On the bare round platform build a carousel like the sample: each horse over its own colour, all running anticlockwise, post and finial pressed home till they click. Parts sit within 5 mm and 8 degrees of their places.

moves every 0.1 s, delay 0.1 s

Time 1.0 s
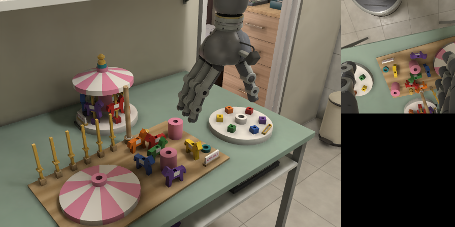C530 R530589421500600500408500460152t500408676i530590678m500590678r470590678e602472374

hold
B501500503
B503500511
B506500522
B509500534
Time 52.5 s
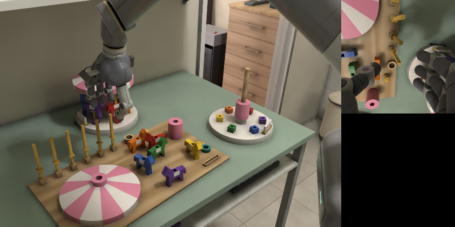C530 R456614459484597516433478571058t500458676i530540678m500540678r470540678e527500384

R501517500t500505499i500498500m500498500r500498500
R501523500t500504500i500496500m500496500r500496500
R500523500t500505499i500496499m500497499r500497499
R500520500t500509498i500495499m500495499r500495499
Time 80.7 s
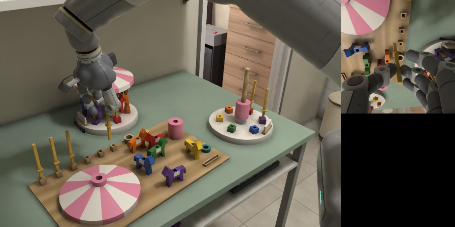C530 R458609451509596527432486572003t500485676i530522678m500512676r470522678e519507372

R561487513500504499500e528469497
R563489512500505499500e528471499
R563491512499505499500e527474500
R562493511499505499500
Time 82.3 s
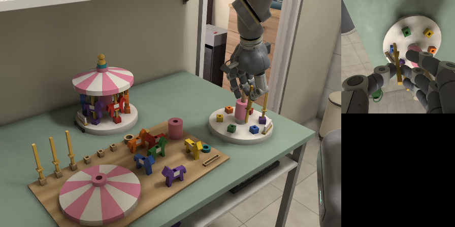C530 R564612478517596524454486588003t500485676i530522678m500512676r470522678e557478388

R517510511
R509506507
hold
R500501500
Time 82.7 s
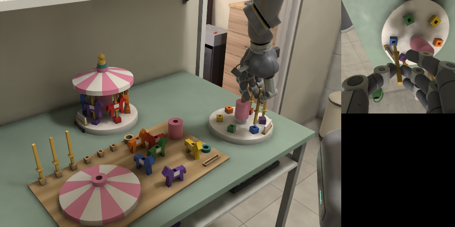C530 R571616482517596523454487588003t500485676i530522678m500512676r470522678e558480395

hold
hold
R500502500499502499500
R499504500
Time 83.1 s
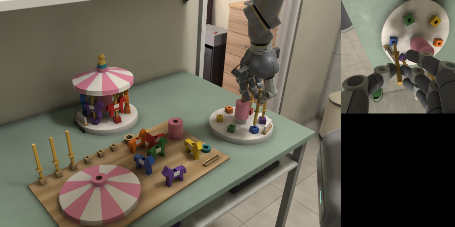C530 R571616482517596523454487588003t500485676i530522678m500512676r470522678e558480395

R499506501499502499500
R500508500
R500511500500500500500
R500512500
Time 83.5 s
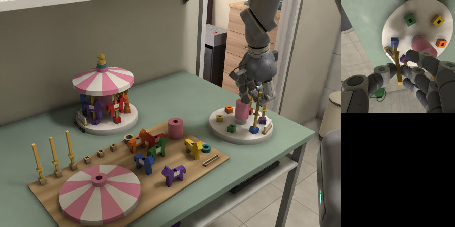C530 R571619482519596522456488589003t500485676i530522678m500512676r470522678e555483397

R500511500
R500508500
hold
hold
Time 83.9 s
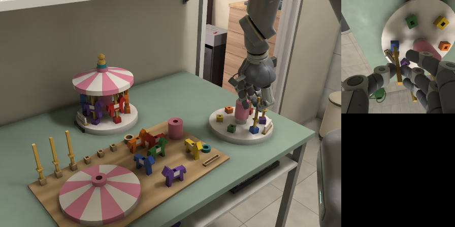C530 R571623482519596522456488589003t500486676i530522678m500512676r470522678e553485400

hold
hold
hold
hold
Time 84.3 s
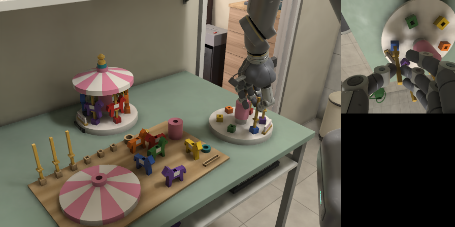C530 R571623482519596522456488589003t500486676i530522678m500512676r470522678e553485400

hold
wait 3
Rt500499500m500496499
Rt500501500m500499500
R500500500500499500500t500499500i500502500m500502500r500502500
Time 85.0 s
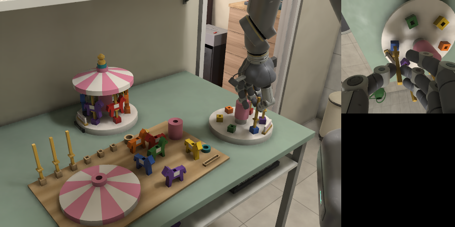C530 R571623482519596522456488589004t500485676i530522678m500513677r470522678e553485400

Rt500498500i500503500m500503500r500503500
Rt500496500i500505500m500504500r500505500
Ri500503500m500504500r500503500
R500494500500501500500t500493500i500499500m500504501r500499500
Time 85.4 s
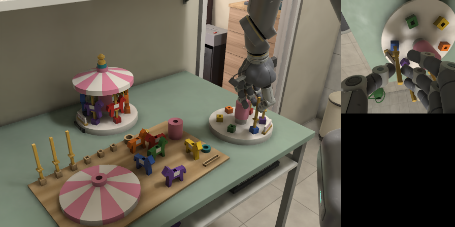C530 R571623482518596522455488589010t500482676i530526678m500516677r470525678e554484400

R500487500i500496500m500504501r500496500
R500480500
R500475499m500503501
R499473499e506491482
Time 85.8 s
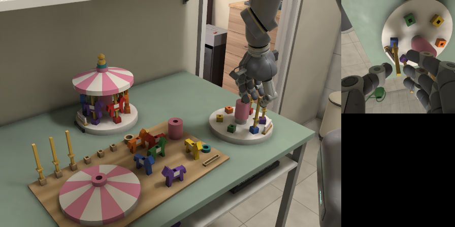C530 R571617482518596522456488589020t500477676i530523678m500520678r470522678e555482397

R496473498
R484475492500499500500
R472476486499499500500
R459479481498498501500
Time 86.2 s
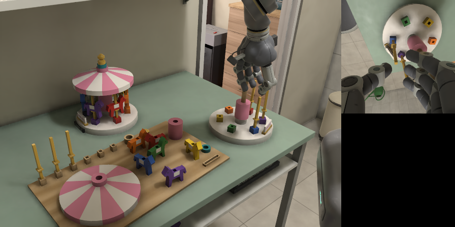C530 R566605480518596522455488589022t500476676i530522678m500521678r470522678e559478388

R448483480498497502500
R444487481498497502500
R443490481498497502500
R441493482498496503500
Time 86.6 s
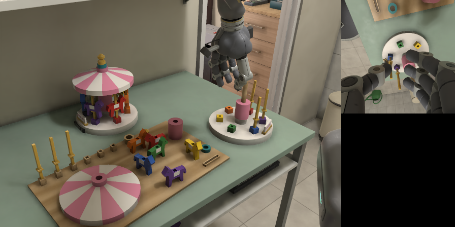C530 R543597471514597520452489587022t500476676i530522678m500522678r470522678e560476380

R441495483498496503500
R441497484497496503500
R440499484497495504500
R441501485498495504500
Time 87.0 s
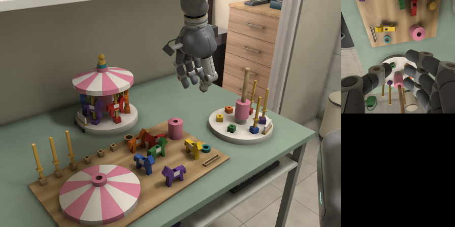C530 R517595463509598518447490584022t500476676i530522678m500522678r470522678e553478376

R441502485498495504500
R441504486498495504500
R441506486498495504500e475517500
R441508486498495505500e475518500
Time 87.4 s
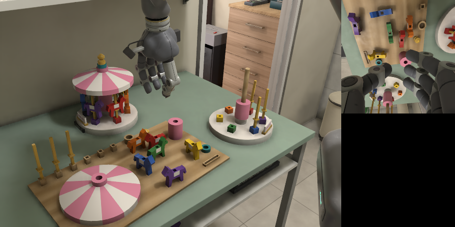C530 R490597456503599515441489580022t500476676i530522678m500522678r470522678e544484376

R441509486498495505500
R442511485498495504500
R443513485499495504500
R443515485499496504500
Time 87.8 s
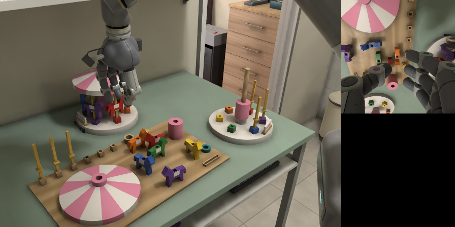C530 R464601449497599512436489576022t500476676i530522678m500522678r470522678e532493377

R444516484499497504500
R450516484500497503500
R456516485500498503500
R464514487500498503500
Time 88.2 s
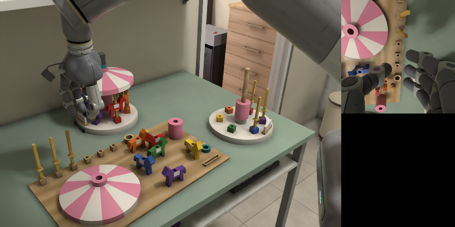C530 R440608441493599511433487573022t500476676i530522678m500522678r470522678e521506378

R473512491
R483509493
R490506496
R496502498
